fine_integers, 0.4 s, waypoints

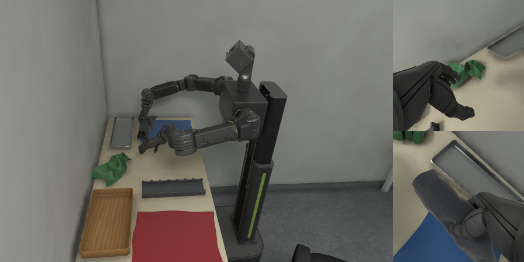R 518 -354 83, -47 10 -88, 88 0 -47, 8, tips 14 31 103, 17 53 105, 3 51 105, -11 49 101, -24 49 92. L 516 -30 120, 13 -24 -96, -99 0 -14, 60, tips 13 -3 104, 18 -76 106, 3 -76 105, -10 -76 102, -24 -77 91. Base. Camera 513 1297 1069, -16 -84 -52, -99 14 7
51849,-35386,8337,-19359,-18822,3790,839,1386,3108,10313,1691,5285,10517,322,5127,10502,-1083,4929,10147,-2360,4936,9218,51570,-3029,12021,21300,-21676,4073,6046,1284,-297,10429,1769,-7601,10560,303,-7605,10524,-1025,-7620,10187,-2351,-7654,9122,0,0,0

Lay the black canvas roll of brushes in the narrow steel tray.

52640,-35375,8246,-19314,-18866,3800,0,1448,4119,9945,1679,4458,10290,347,4898,10408,-1071,4821,10107,-2355,4889,9206,51565,-3020,12026,21300,-21676,4073,6021,1288,-282,10427,1765,-7606,10557,305,-7629,10514,-1025,-7641,10219,-2354,-7705,9104,15,0,0
